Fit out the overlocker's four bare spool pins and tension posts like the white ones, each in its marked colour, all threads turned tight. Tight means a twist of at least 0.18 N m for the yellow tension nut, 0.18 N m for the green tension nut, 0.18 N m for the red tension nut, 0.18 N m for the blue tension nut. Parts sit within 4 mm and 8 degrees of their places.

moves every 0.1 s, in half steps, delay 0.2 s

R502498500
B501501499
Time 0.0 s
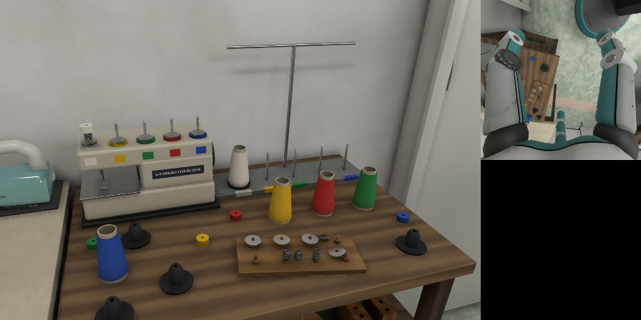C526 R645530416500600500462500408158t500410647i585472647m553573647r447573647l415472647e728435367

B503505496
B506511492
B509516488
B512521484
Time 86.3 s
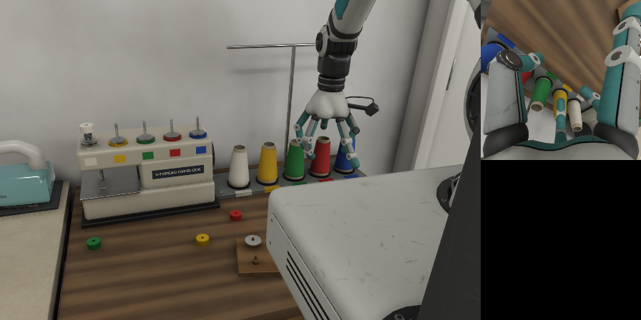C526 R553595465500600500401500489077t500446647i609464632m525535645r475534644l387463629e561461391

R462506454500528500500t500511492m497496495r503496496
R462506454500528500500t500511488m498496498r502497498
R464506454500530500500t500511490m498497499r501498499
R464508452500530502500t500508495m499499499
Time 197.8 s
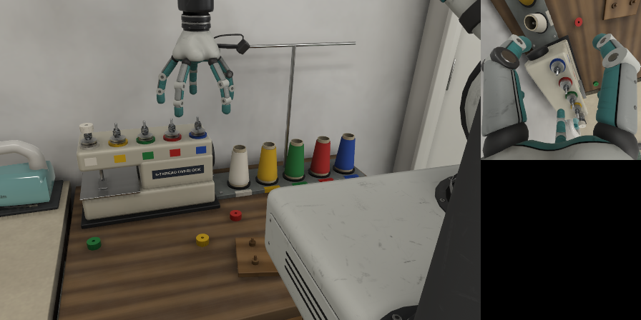C526 R480563460500600500415500447145t500422647i578475647m548566647r452566647l423475647e532461381

R512502463500488500500t500504500i489503500m494492500r506492500l511503500
R512506463498486500500t500505500i489503500m494492500r506492500l511503500
R512508463498486500500t500506500i489504500m494492500r506491500l511504500
R509512465500488500500t500507500i489504500m494492500r506491500l511504500
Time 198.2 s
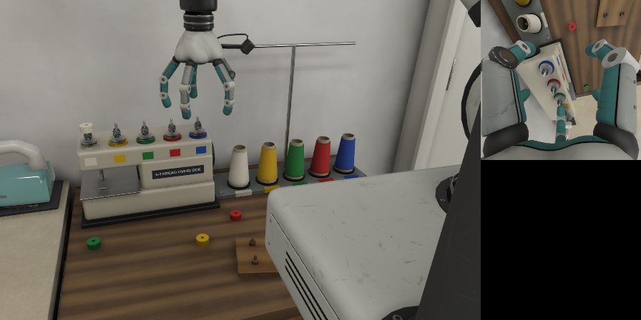C526 R482563452500600501420500440124t500429647i565479647m541556647r460556647l435479647e534456376

R507514465500488500500t500508500i489504500m494491500r506491500l511504500
R505516464500488500500t500508500i489504500m494491500r507491500l511504500
R505518466500488500500t500509500i489504500m493491500r507491500l511504500
R505520468500488500500t500508500i489504500m493491500r507491500l511504500
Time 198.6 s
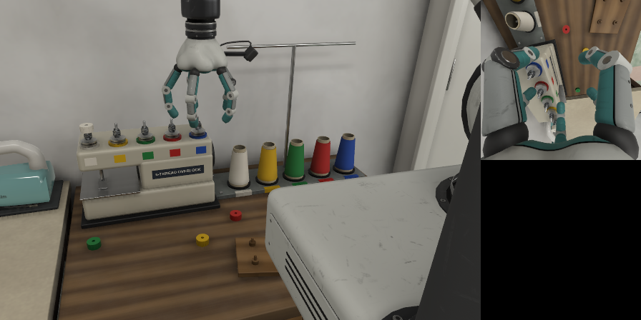C526 R483566445500600500426500432103t500437647i552483647m534547647r467546647l448483647e535453372

R505520468500486500500t500509500i488504500m493490500r507490500l512504500
R505522468500486500500t500510500i488503500m493490500r507490500l512503500
R503522468500488500500t500511500i488503500m493490500r507490500l512503500
R503522470500488500500t500511499i489503499m493490499r507490499l511503499
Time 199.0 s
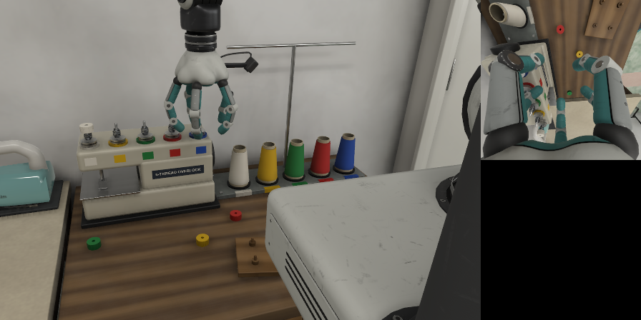C526 R484571438500600500433500426078t500447647i540488647m526536647r474535647l460488647e535451370

R503522472500488502500t500511499i494502499m496494499r504495499l506502499
R503524472500488502500t500511500i495502500m496495500r504495500l505502500
R503526472500488500500t500511500i498501500m497496500l502501500
R502528474500486500500t500503500m499498499r501498499
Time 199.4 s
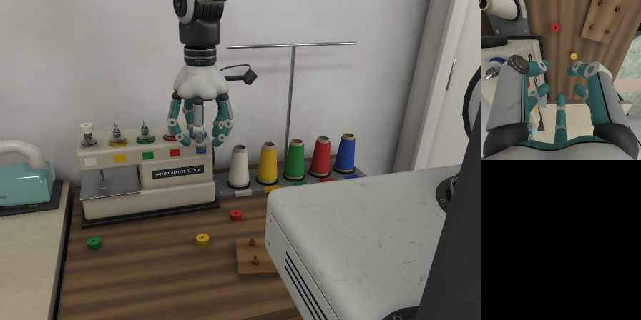C526 R484576432500600500440500420051t500461646i527491646m519525647r482524647l473491646e535451368

R502528476500490500500t500503498i493502497m495493497r505493497l507502497
R502530478500494500500t500502500i499500500m499499500r501499500l501500500
R504532480t500504501
R504532482
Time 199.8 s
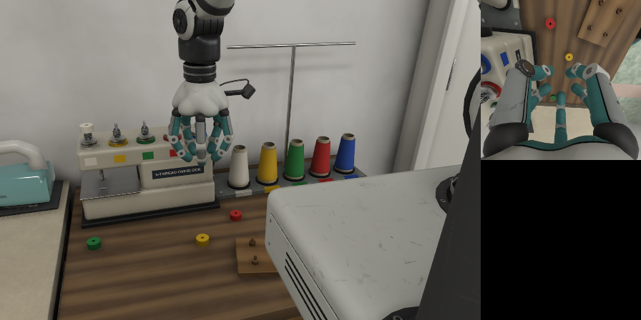C526 R484582427500600500448500415040t500469646i524492646m516521646r485521646l476492646e533451368

R503532484t500500499i500501500m499499500r500499500l500501500
R501532484t500502500i501500500m500501500r499501500l499500500
R501534486
R503534488m501501500
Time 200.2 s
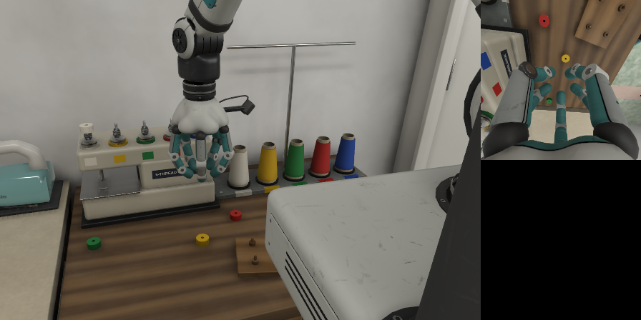C526 R484589423500600500449500414036t500472647i524492646m515521647r485521647l476492646e531453369

R503534490
R503536490
R503536492
R503536492
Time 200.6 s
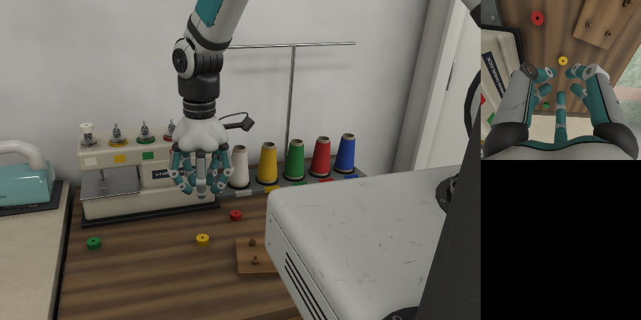C526 R484597420500600500449500414036t500474647i525492646m515521646r484521647l475492646e528456371

R503534494
R502536496
R502534498
R502532496
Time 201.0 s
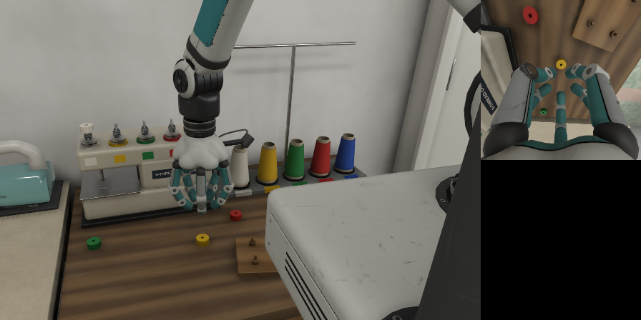C526 R484605419500600500449500414036t500474647i525492646m515521646r484521647l475492646e525460374

R502520498
R502508498
hold
hold
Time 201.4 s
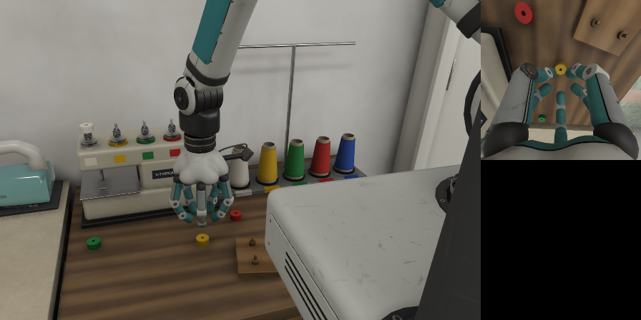C526 R484612419500600500449500414036t500474647i525492646m515521646r484521647l475492646e522464377

R502526498
R502554498
R502568498
R500558498t500502500i499500500m499499500r501498500l501500500
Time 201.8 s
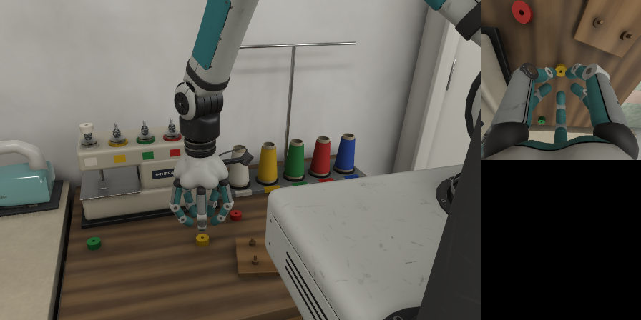C526 R484616419500600500449500414036t500474647i525492646m515521646r484521647l475492646e522466378

R502536498t500505500i496501500m497496500r503496500l504501500
R502512498t500505500r503496500
R502500498t500506500i496501500m497496500r503496500l504501500
Rt500505500i495502500m497496500r503496500l505501500
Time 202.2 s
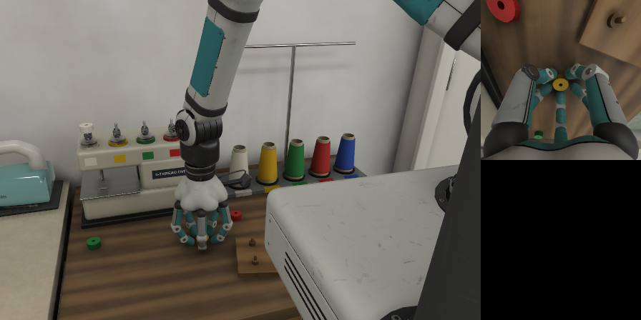C526 R484627419500600500449500414031t500477647i523493647m514520647r486519647l477493646e517474382

Rt500505500m497496500r503496500l504501500
Rt500502500i495502500m497496500l505502500
R502496500t500503498i498501498m498498498r502497498l502501498
R498480502t500506496i493502496m495494495r505493495l507502496
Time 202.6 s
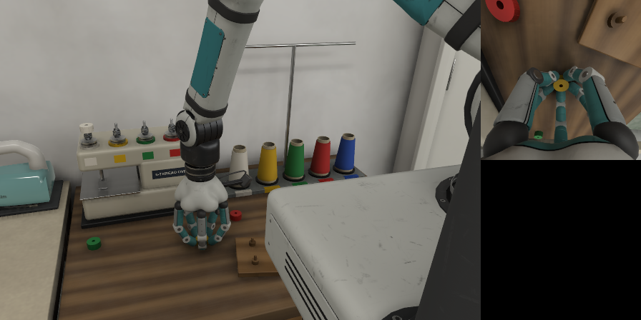C526 R484627419500600500449500414023t500482648i519494647m512516647r488516648l481494647e517475382

R488460503t500509495i489503493m493490493r508489493l511504493
R469434509500498500500t500509495i488504494m492489493r508489493l512504494
R453418514m493490494
R444412519500496500500
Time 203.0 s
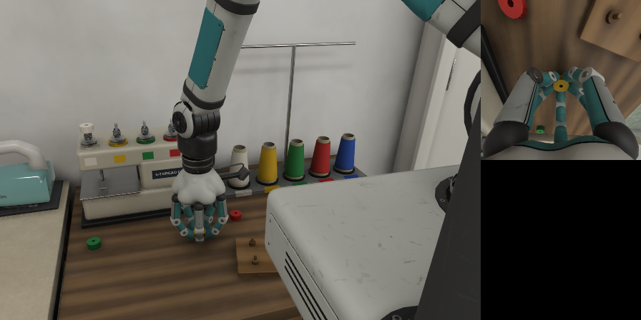C526 R482621419500600500449500414021t500483646i518494646m511515646r489515647l482494646e518472381

R440414518
R438416518
R438416520500498502500
R438416520500496502500
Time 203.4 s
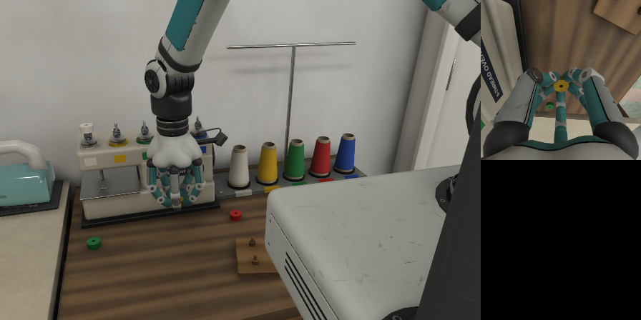C526 R469603423500600500451500413021t500483646i518494646m511515646r489515647l482494646e519466375

R438414520
R438416522500498500500
R437418526500498500500
R437422532500496500500
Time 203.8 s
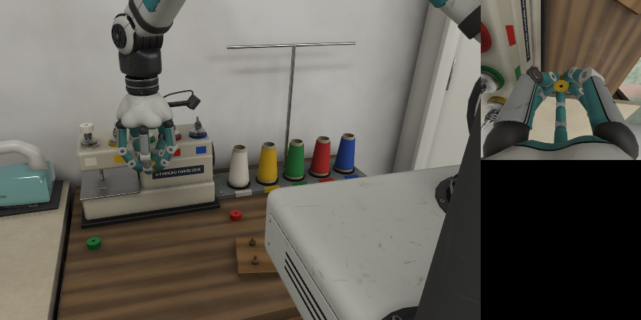C526 R456585428500600500452500412021t500483646i518494646m511515646r489515647l482494646e518464372

R440426543
R448446559500498500500
R457466572500498500500
R472492568
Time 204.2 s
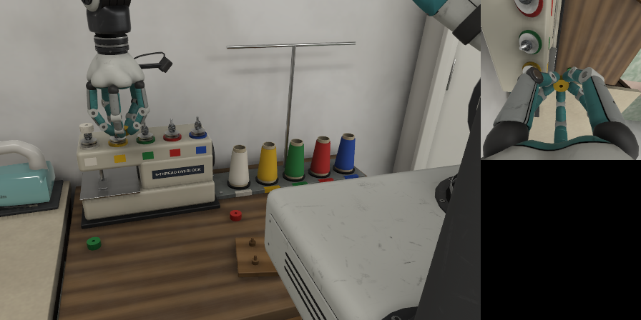C526 R442570436500600500454500411021t500483646i518494646m511515646r489515647l482494646e515468373

R483506551
R494508526
hold
hold
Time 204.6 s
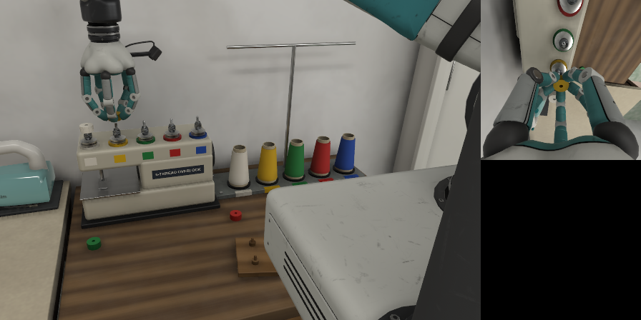C526 R436569449501600499455500411021t500483646i518494646m511515646r489515647l482494646e509484381

hold
R502502500
R504506502
R504508500
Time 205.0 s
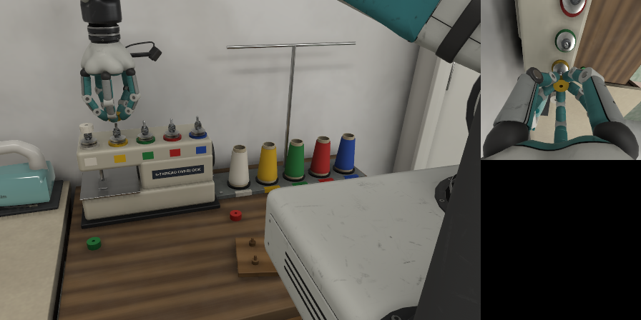C526 R436569449500600500455500411021t500483646i518494646m511515646r489515647l482494646e509484381

R504508498
R502512498t500508496i489503494m492491494r509490493l511503494
R502514498
R502508498
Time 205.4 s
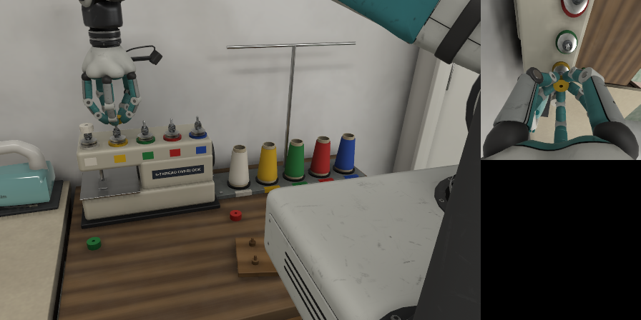C526 R436571450500600500455500411021t500483646i518494646m511515646r489515647l482494646e509485382

hold
hold
R504498498500544502500
R504498498500588502500
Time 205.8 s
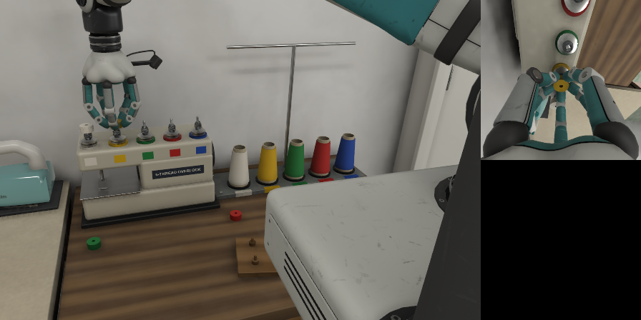C526 R436573450500600500455500411020t500483646i518494646m511515646r489515646l482494646e509486382

R504498498500608500500
R502498498500610498500
R502498498500610500500
R502498500500610500500
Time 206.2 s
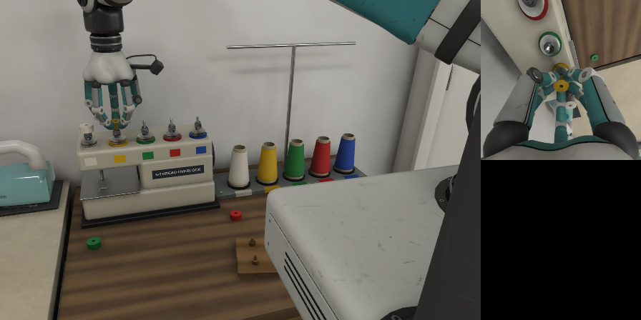C526 R436573450500600500412500453020t500483646i518494646m511515646r489516646l482494646e509485382

R502498500500610500500
R502498500500610500500m491492494r507489494l511502495
R504498500502610500500
R504498500502610500500
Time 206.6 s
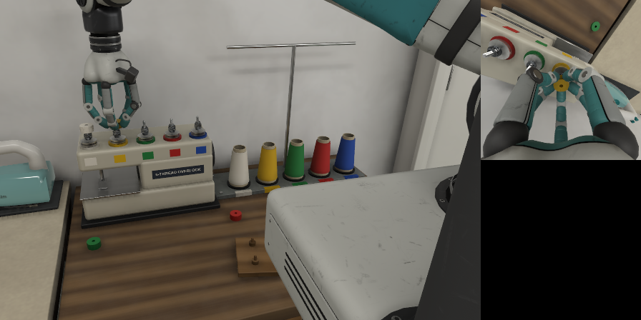C526 R436573449500600500405500531020t500483646i518494646m512515646r490515646l482494646e508486382

R502498500500610500500
R504498500500610502500
R504498500502610500500
R504498500502610500500
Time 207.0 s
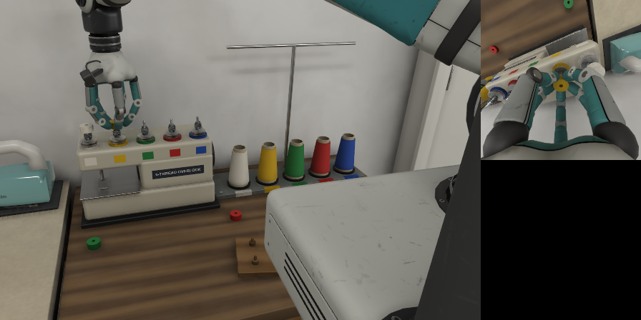C526 R436573449500600500456501590020t500482647i518493646m512515646r489515646l482494646e508486382

R504498500500610500500
R504498500500610502500
R504498500500610500500i489505494r507490494l511503494
R504498500500610500500
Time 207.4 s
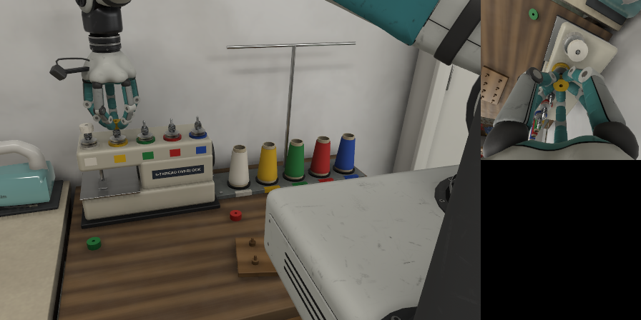C526 R436573449500600500535500594020t500482647i518493646m511515646r489515646l482493646e508486382

R504498500502610500500
R504498500502610500500
R504498500500610500500
R504498500500610500500
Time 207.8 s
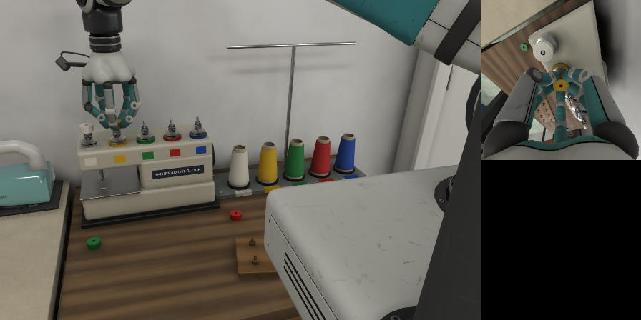C526 R435573449500600500592500540020t500482646i518494646m511515646r489515647l482493646e508486382

R506498501500610500500
R506498501500602500500t500507497i492503496m494494496r506492495l509502496
R504498500500566500500t500502499i497501499m498498499r502497499l503501499
R504498500502526500500t500499500i501500500m501500500r500501500l499500500
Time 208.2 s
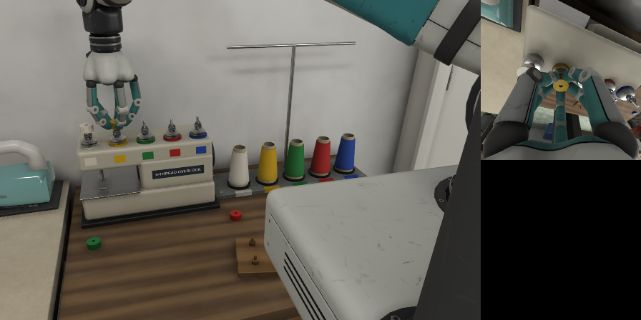C526 R435573450500600499593500462020t500482646i518494646m511515646r489515647l482493646e509486382

hold
R504498498t500499500i501500500m501501500r500500499
Rt500499500i501500500r500500499l500499500
Rt500497500i503499500m502503500r499502500l498499500
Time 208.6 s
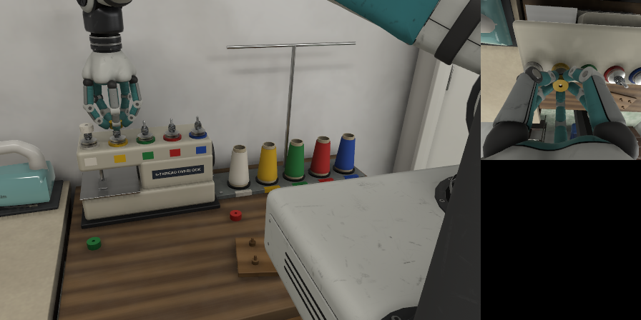C526 R436573450500600500583500444024t500480647i519494646m512516646r487516647l480493647e509485382

Rt500493500i506498500m503505500r497506500l494498500
R504498498500486500500t500494500i505498500r497506500l493498499
R502498498500448500500r498503500l496499500
R502496498500410500500i501500500l499500500
R502496498500394500500
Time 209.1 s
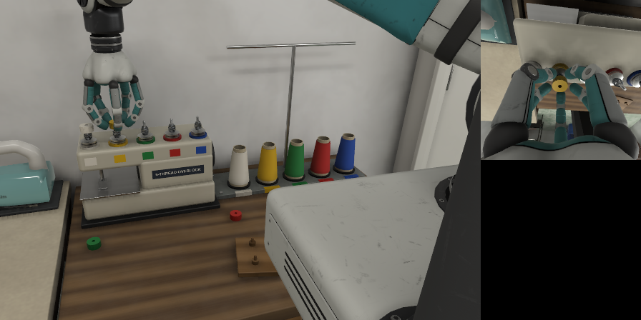C526 R436573450500600500588500452035t500474647i524492646m515520646r485521647l475491646e509485382

R502496498500392500500l501501500
R502498498500392500500
R504498498500392500500
R504498498500392500500
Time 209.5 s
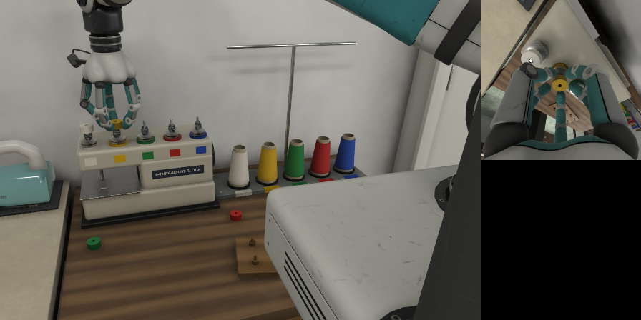C526 R436573450500600500597500526036t500474647i525492646m515521646r484521647l475492646e509486382

R502498498500390500500
R502498498500390500500
R502498498500392500500
R504496498500392500500
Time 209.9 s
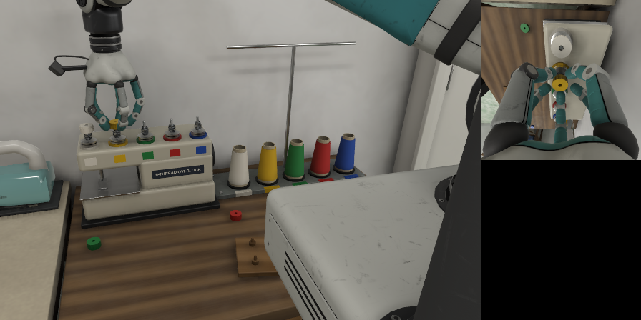C526 R436573450500600500549500587036t500474647i525492646m515521646r484521647l475492646e508486382

R504496498500392500500
R504496498500392500500
R502498498500392500500
R502498498500390500500
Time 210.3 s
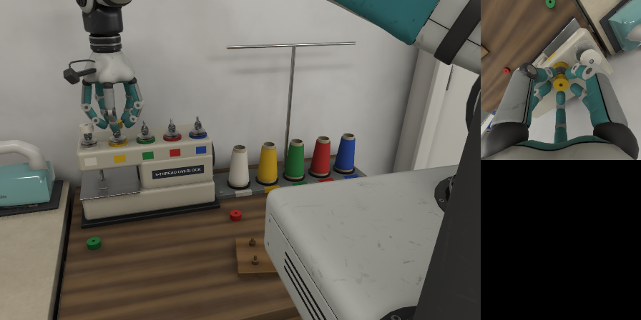C526 R436573450500600500472500596036t500474647i525492646m515521646r484521647l475492646e509485382

R502498498500390500500
R504496498500392500500
R504496498500392500500
R502498496500392500500
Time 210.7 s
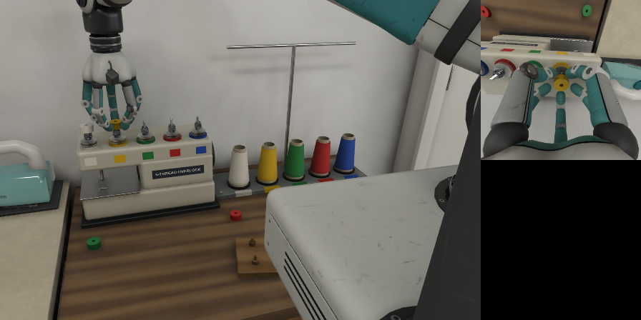C526 R436573450500600500412500547036t500474647i525492646m515521646r484521647l475492646e509485382

R502498496500392500500
R502498498500392500500
R504496498500390500500
R504498498500390500500
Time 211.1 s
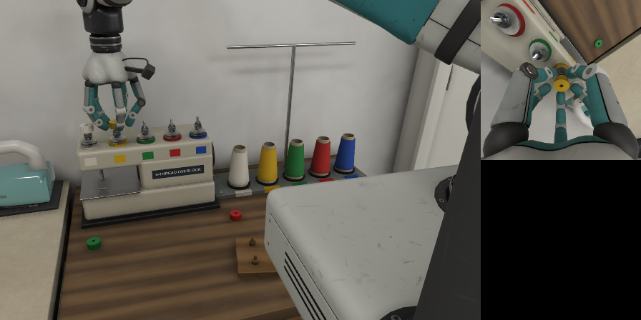C526 R436573450500600500405500470036t500474647i525492646m515521646r484521647l475492646e509485382

R502498498500392500500
R502498498500392500500
R502496498500392500500
R504496498500392500500
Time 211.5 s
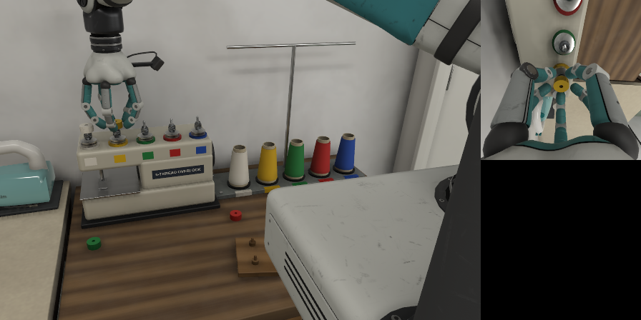C526 R436574450500600500455500411036t500474647i525492646m515521646r484521647l475492646e509486382

R504498498500392500500
R502498498500394502500t500502500r501499500
R502498498500426502500t500505500i496501500m498497500r503496500l504501500
R504498498500468500500t500506500m497496500
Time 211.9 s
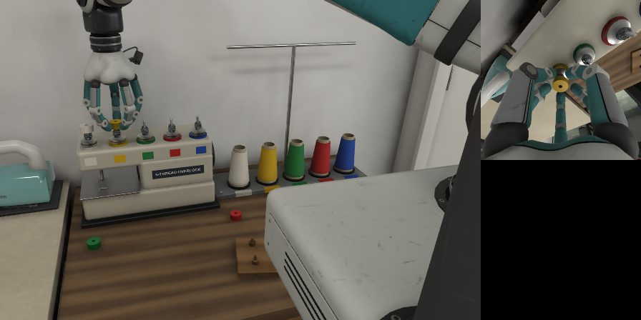C526 R436573450500600500532499405036t500474647i525492646m515521646r484521647l475492646e509486382

Rt500506500i496501500r503496500l504501500
R502496498t500506500i496501500m497496500r503495500l505502500
Rt500506500i496501500m497496500r503496500
Rt500500499i496502500m497496500r501499499l505502500
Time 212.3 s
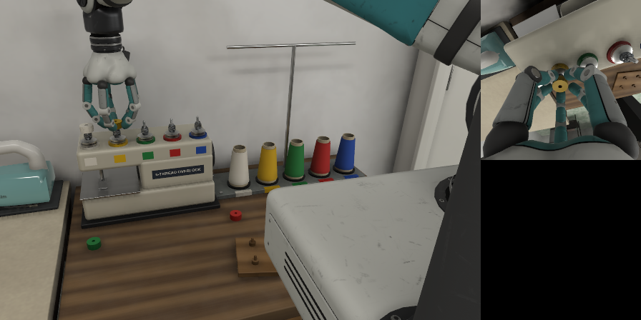C526 R436573450500600499554499416026t500480647i521493646m513518647r487517647l479493647e509486382

R502498498502502500500i496502500m500499500l501500500
R502498498502534500500i496502500m500500499
R502498498500578500500t500503499i499500499m498497498r502496498l503501498
R504498498500602502500t500507497i494502496m494493496r505492496l508503496
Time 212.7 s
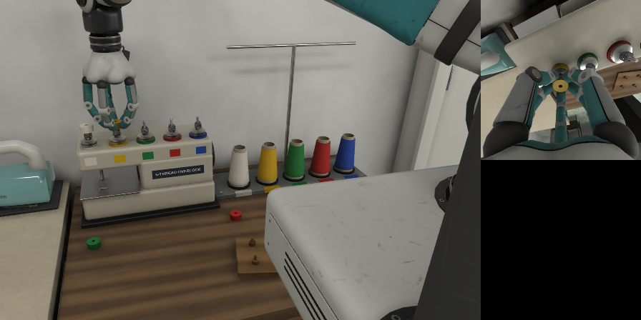C526 R436573450500600500545500411025t500480647i517494647m512516647r488518647l481494647e508486382

R502498498500608502500t500510496i490504494m492489494r507488494l513504494
R502498498500610500500t500510496i488505493m491488493r508487493l514504493
R502498498500610500500t500509496m491489493
R502498498500608500500
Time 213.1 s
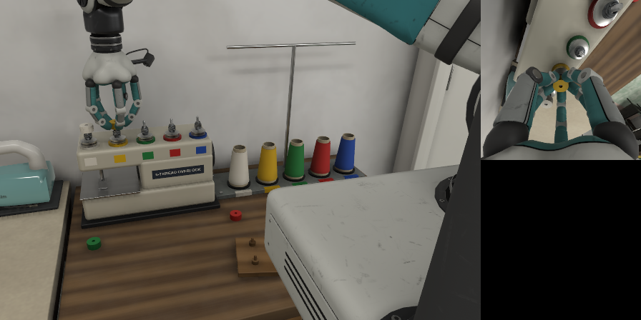C526 R436573450500600500480500402021t500482646i516494646m512515647r489517647l482495647e509485382

R502498500500608500500i489505494r506487493
R502498500500610500500l513503493
R502498500500610500500
R502498500500608500500
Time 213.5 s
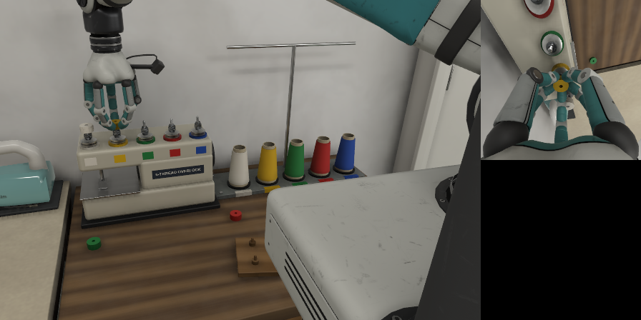C526 R436574449500600500416500446021t500482647i516494646m512514647r490517647l482495646e509486382

R502498500502608500500
R502498500502608500500
R504498500500610500500
R504498502500610500500
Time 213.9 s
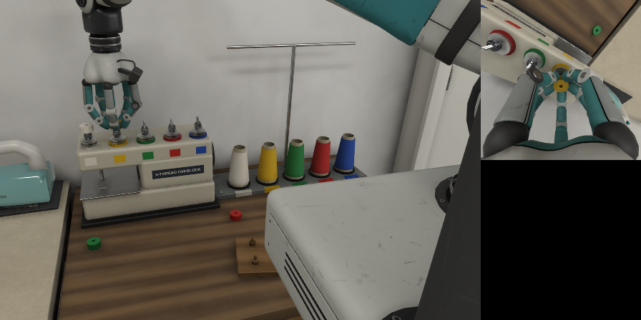C526 R436574449500600500402500522021t500482647i516494646m512514647r490517647l482495646e508486382

R504498502500608500500
R504498500502608500500t500510495i490506495r505487494l512502494
R504498500502610500500
R504498500502610500500
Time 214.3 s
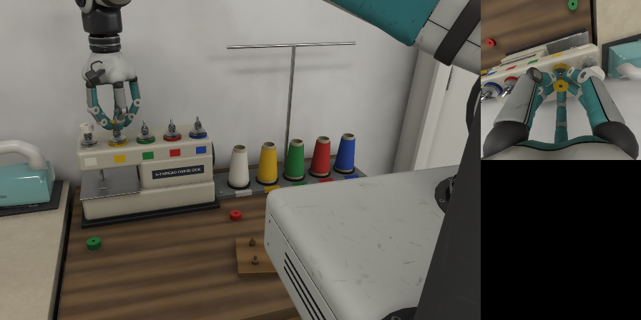C526 R435574449500600500447501585021t500482647i516493646m512514646r490516647l482495646e508486382

R506498501500608500500
R506498501500608500500
R506498501500610500500
R506498501502610500500
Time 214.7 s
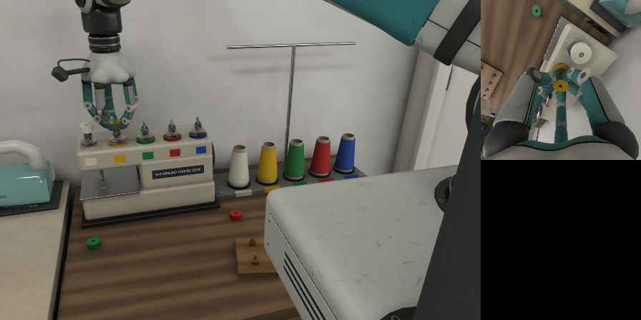C526 R435574449500600500524500597021t500482647i516494647m511514646r489516647l482494647e508486382

R506498501502608500500
R506498499500608500500
R506498499500610500500
R506498499500610500500
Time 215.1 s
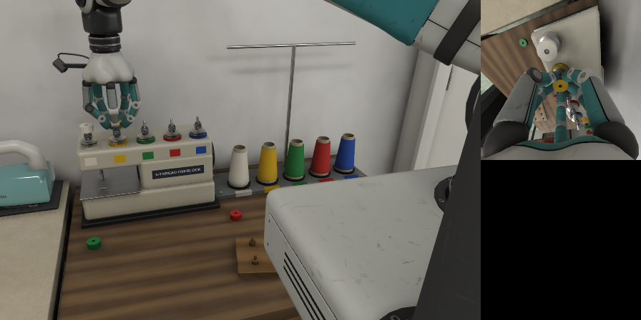C526 R435574450500600500586500550021t500482647i516494646m511514646r489516647l482494647e508486382

R506498499500608500500
R504498498500608500500
R504498498500590500500t500506497i495504497m496494497r504493496l507502497
R504498498500548500500t500501500i499500500m500499500r501499500l501500500
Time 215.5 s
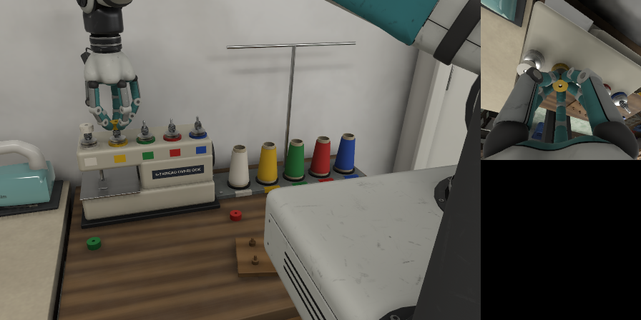C526 R436574450500600500596500473021t500482647i516494646m511514646r489516647l482494647e509486382

R504498498500516500500t500499500i501500500m501500500r500501500l499500500
Ri501500500m500501500
Rt500499499m500501499r499500499l500500499
Ri501500499m500501499r499500499l499499499
